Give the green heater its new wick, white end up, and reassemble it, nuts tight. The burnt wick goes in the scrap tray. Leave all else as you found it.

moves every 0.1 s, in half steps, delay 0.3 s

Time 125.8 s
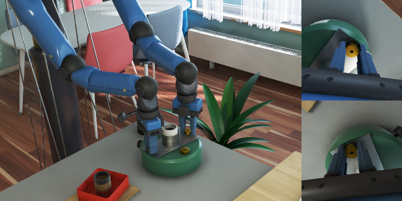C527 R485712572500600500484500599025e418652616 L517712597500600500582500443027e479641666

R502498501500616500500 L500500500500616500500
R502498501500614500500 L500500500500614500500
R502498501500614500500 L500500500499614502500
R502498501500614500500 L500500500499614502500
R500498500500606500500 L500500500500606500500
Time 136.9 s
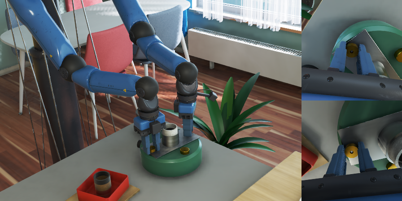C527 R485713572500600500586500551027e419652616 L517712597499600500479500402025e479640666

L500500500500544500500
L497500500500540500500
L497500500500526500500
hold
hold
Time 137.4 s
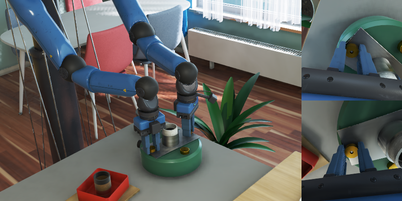C527 R485713572500600500586500551027e419652616 L517712597500600500455500411027e479641666

R502498501500500500517 L500498500500500500517
hold
hold
hold
R497496500 L499496502
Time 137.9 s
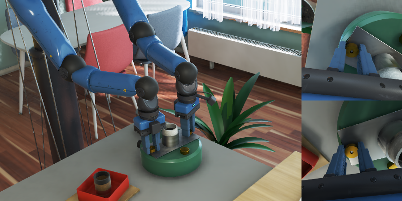C527 R485713572500600500586500551027e419652616 L517712597500600500448500414028e479641666

R496474499500502497500 L495474507498502499500
R490454498498502496516 L489452512495502497512
R473452493492506490500 L475458526489506495500
R455462488489510485500 L461476541486508493500
R447468485485512483500 L455486551484510489500
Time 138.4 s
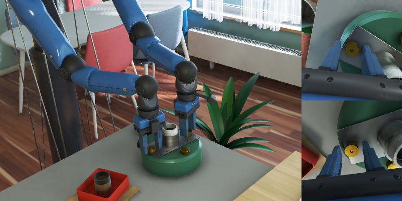C527 R485709571501600500586499550050e417653617 L517708597501600499448499415050e477645669

R438464481482514477500 L446484560481512485500
R426460477478516475500 L439484570480512484500
R418456475475516473500 L436482575478512480500
R413456474472518473500 L435480576479514478500
R413454474471518475500 L432480580480514476500
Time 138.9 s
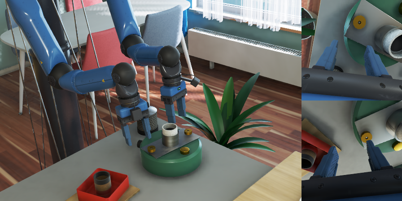C527 R471698567518597485590490542060e399665625 L505702610511598483440493420056e462664693

R416454473473518476500 L432480580481512475500
R431462476477514481500 L434480578482512473500
R448472483481512485500 L436480575482512473500
R471484489489508492500 L447482563484510477500
L461486549489506480500
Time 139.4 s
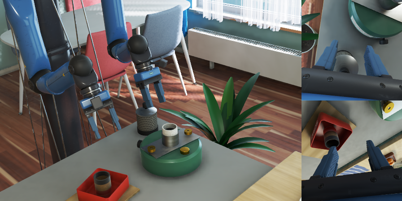C527 R448685559536584459592476531060e379672639 L486696631529588463429494430056e445672727

L479494527495504489500
L494500508498502496500
hold
L498500499
L498500499
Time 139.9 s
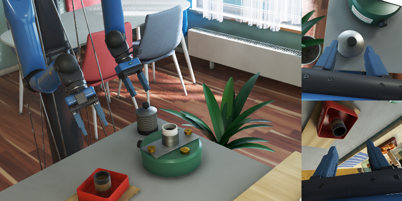C527 R443682558538579452592473529060e376672642 L475692644540578452424500435056e443670748

L507516490
L518536478
R500500500 L521542473
L520538475
L516532480
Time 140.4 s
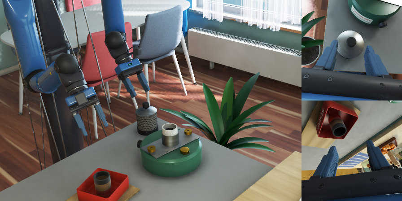C527 R443682557538579452592473529060e376672642 L476695642541578452424500435056e443670746

L511526484
L507516490
hold
hold
L500498500500500500460
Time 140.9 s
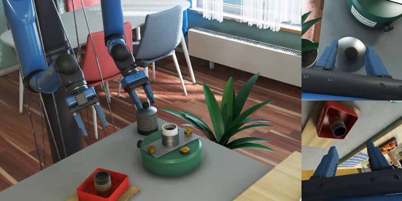C527 R443683557538579452592473529060e376672642 L481705636541578452424500435056e443671742

L500500500500500500460
L500500500500500500460
L500500500500500500460
L499500502500500500463
L500500500
hold
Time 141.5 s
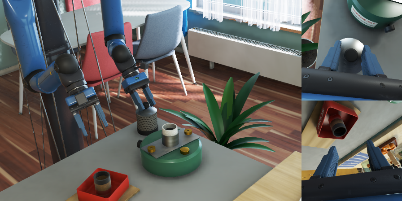C527 R443683557538579452592473529060e376672642 L481705636541578452424500435029e443671741

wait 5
L500502500
hold
hold
L501478496
L504452491
L505436486
L504434488
L504432488
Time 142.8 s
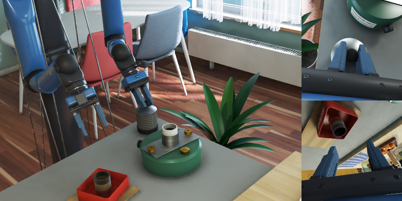C527 R443683557538579452592474529060e376672642 L481700635540578452424500435025e443672740

L505432489
L506434487
L507436483
L509440472
L515446461
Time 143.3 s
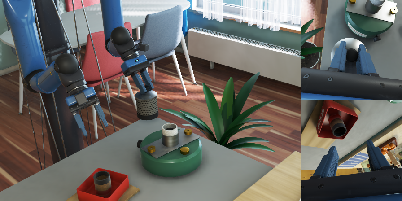C527 R443682557538579452592473529060e376672642 L483682632541578452424500435025e445672729

L523458443
L528468425500498500500
L533478414
L534486412
L534488412498500499500
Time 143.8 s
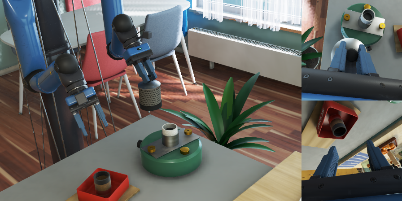C527 R443682557538579452592474529060e376672642 L488669618541578453424500435025e450671709

L533488411
L533488411
L532492415
L527500429
L519512448
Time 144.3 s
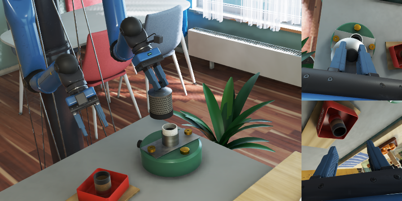C527 R443683557538579452592474529060e376672642 L498666594541578453425500434025e456663687

L509522472
L502528494
L498530503
L498526503
L497512500
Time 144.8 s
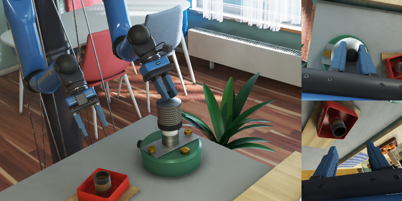C527 R443683557538579452592474529060e376672642 L504671582541578453425500434025e459658679

hold
hold
hold
hold
hold
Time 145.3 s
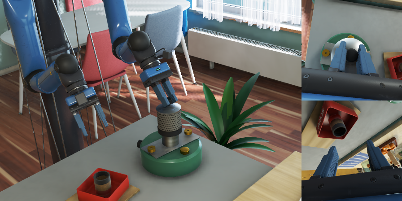C527 R443683557538579452592473529060e376672642 L503674582541578453425500434025e459659681

L500498503
hold
L499498502
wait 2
L499500502
L497504500
L497508500
L499508502
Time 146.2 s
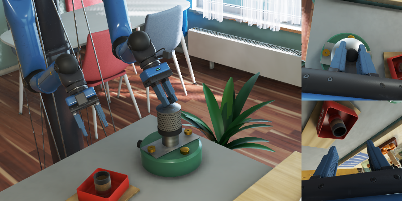C527 R443683557538579452592473529060e376672642 L503674582541578453425500434025e459659681

L499508502
L499508502
L499514502
L500498500
hold
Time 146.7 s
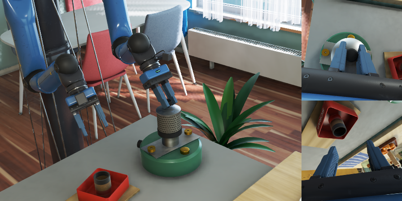C527 R443682557538579452592473529060e376672642 L503676582542578452425500434025e458660682

hold
hold
hold
hold
L498490503
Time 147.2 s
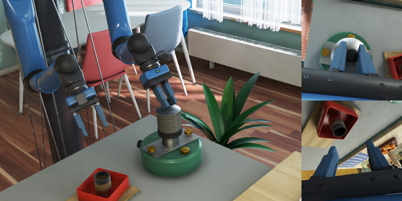C527 R443683557538579452592474529060e376672642 L503677582541578453425500434025e458660681

L499484502
hold
hold
hold
L499496502
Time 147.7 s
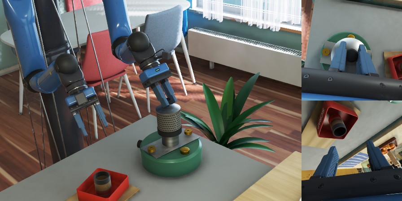C527 R443682557538579452592473529060e376672642 L503674582541578453425500434025e458659681

hold
L499502502
L500508503500498500500
L500510503
L500508500
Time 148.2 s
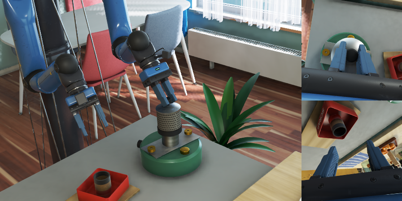C527 R443683557538579452592473529060e376672642 L503675582541578453425500434025e458659681

L498508499
L499508502
L499508502
L499508502
L500508500
